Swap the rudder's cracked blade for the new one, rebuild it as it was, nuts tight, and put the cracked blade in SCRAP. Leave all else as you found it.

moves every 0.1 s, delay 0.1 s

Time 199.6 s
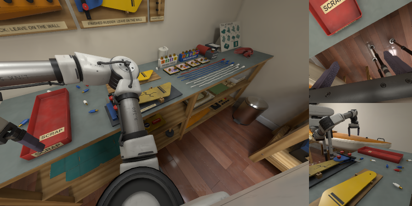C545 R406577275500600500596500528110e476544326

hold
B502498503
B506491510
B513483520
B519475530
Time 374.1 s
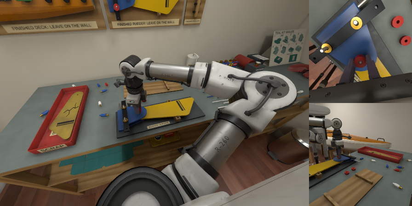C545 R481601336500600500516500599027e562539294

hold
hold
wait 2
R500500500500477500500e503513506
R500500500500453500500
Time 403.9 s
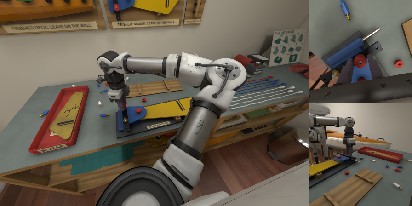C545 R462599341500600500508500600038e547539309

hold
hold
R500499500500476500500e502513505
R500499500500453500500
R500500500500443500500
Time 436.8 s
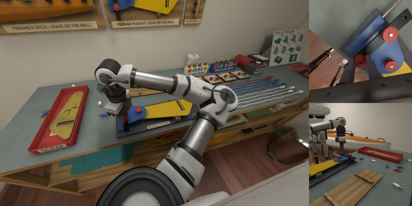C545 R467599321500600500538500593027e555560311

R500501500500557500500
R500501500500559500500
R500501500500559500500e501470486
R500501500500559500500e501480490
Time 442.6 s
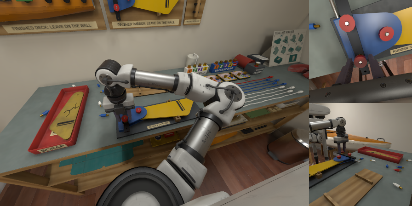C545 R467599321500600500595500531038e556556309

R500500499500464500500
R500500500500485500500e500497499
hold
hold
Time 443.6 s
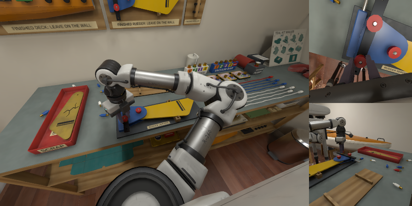C545 R467599321500600500581500559027e556551307

R500500500500558500500e500480490
R500500500500558500500e500488494
R500500500500558500500e500498499
R500500500500559500500e500502501
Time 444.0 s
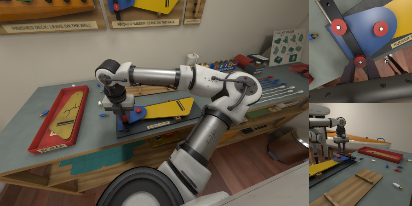C545 R467599321500600500600500490027e556545304

R500500500500559500500e500502501
R500500500500559500500e500501501
R500500500500558500500e500496498
R500500500500558500500e500500500
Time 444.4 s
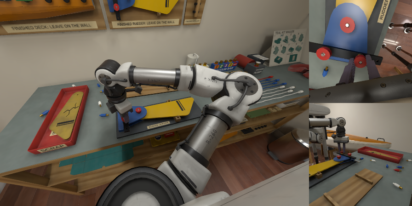C545 R467599321500600500550500413027e556545304

R500500500500559500500e501503501
R500500500500559500500e500500500
R500500500500559500500e500500500
R500500500500558500500e500498499
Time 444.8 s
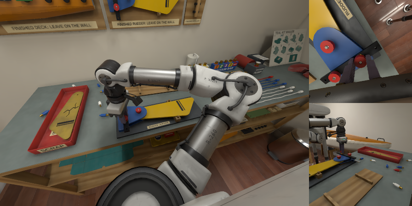C545 R467599321500600500478500402027e556545304

R500500500500558500500e500499500
R500500500500559500500e500504502
R500500500500559500500e500499499
R500500500500558500500e500500500
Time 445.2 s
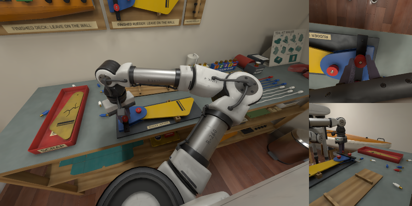C545 R467599321500600500413500451027e556546304

R500500500500558500500e500498499
R500500501500559500500e500499500
R500500500500559500500e500504502
R500500500500559500500e500497498
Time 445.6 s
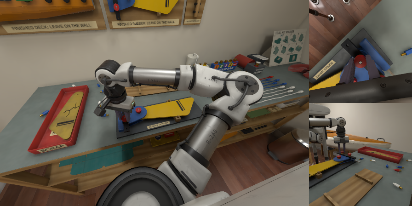C545 R467599321500600500406500533027e556545304

R500500500500558500500e500497498
R500500500500559500500e500491495
R500500500500555500511
R500500500500536500500
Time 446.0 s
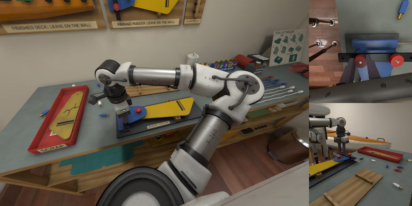C545 R467599321500600500472500596027e556541302

R500500500500515500500
hold
hold
hold
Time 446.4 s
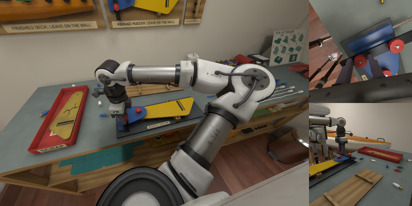C545 R467599321500600500494500600038e556539301

hold
R500500500500476500500e502515508
R500500500500453500500
R500500501500442500500
R500500501500442500500e500531515
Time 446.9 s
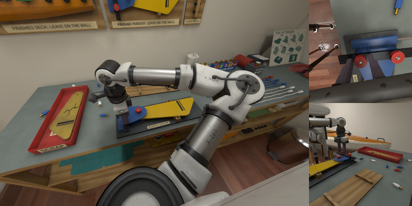C545 R467599321500600500444500583038e556547305

R500500500500442500500
R500500500500442500500e500518508
R500500500500442500500e499508504
R500500499500441500500e500499500
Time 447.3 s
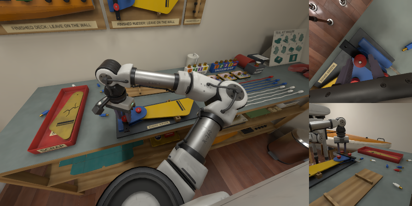C545 R467599321500600500403500523038e556555309

R500500500500441500500e500504502
R500500500500442500500e501500500
R500501500500442500500e500503501
R500500500500441500500e501498499
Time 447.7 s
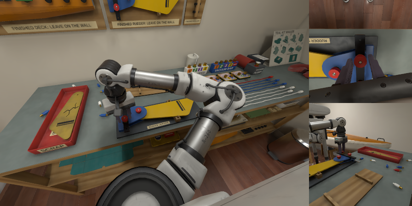C545 R467599321500600499418500443038e556556309

R500500500500441500500e501498499
R500500500500442500500e501498499
R500500500500442501500e501498498
R500500500500441501500e501503500
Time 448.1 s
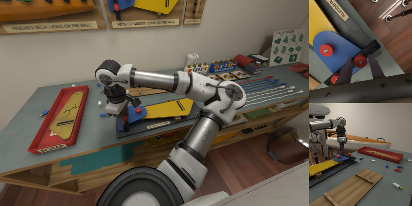C545 R467599321500600500499500400038e556555309

R500500500500441500500e501498499
R500500500500442500500e499504502
R500500500500442500500e500500500
R500500500500441500500e500502501
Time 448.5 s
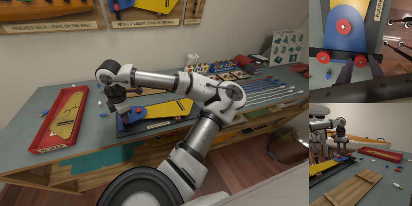C545 R467599321500600499574500433038e556556309

R500500500500441500500e500499500
R500500500500442500500e500498499
R500500500500442500500e500500500
R500500500500442500500e500497499
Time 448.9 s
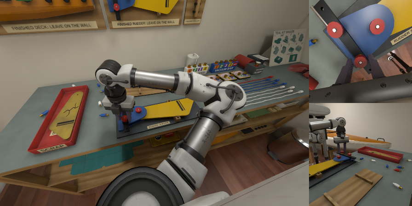C545 R467599321500600500600500500038e556555309

R500500500500441500500e500504502
R500500500500445500462e501498499
R500500500500464500500e501496498
R500500500500485500500
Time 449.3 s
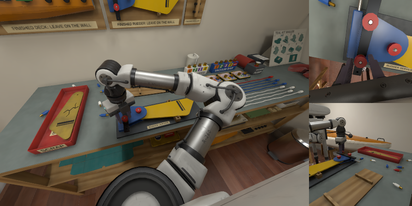C545 R467599321500600500568500574038e556555309

R500500500500497500500
hold
hold
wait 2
R500500500500524500500
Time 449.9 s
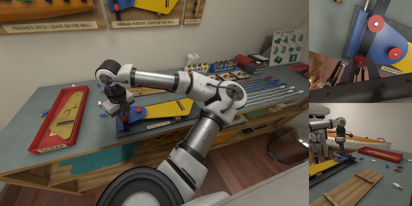C545 R467599321500600500566500575027e556555309

R500500500500547500500e501474488
R500500500500558500500
R500500500500558500500e500484492
R500500500500558500500e499493497
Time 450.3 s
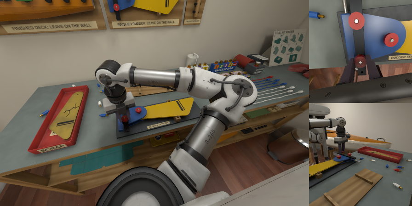C545 R467599321500600500598500521027e556546305

R500500500500558500500e499499500
R500500500500559500500e499499500
R500500500500559500500e499499500
R500500500500559500500e500502501
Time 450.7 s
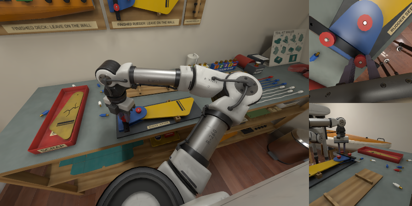C545 R467599321500600500581500441027e556545304

R500500500500558500500e500500500
R500500500500558500500e499499500
R500500500500559500500e500500500
R500500500500559500500e500500500
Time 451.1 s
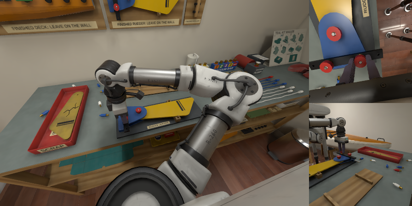C545 R467599321500600500521500402027e556545304

R500500500500558500500e500502501
R500500500500558500500e500501501
R500500500500559500500e500498499
R500500500500559500500e500500500
